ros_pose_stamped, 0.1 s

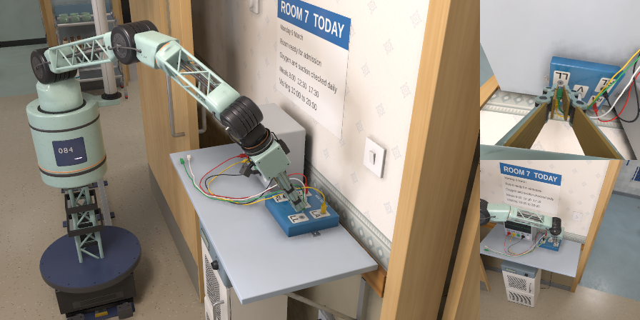R 1005 633 99, 0 49 -87, -100 -1 -1, 12. Camera 2124 82 883, -84 28 -46, 33 94 -2
pose: {position: {x: 1.0050, y: 0.6335, z: 0.0994}, orientation: {x: -0.687, y: 0.681, z: 0.178, w: 0.183}}
gripper: {position: 0.0116}

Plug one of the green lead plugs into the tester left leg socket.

pose: {position: {x: 1.0055, y: 0.6317, z: 0.0973}, orientation: {x: -0.683, y: 0.683, z: 0.184, w: 0.183}}
gripper: {position: 0.0000}
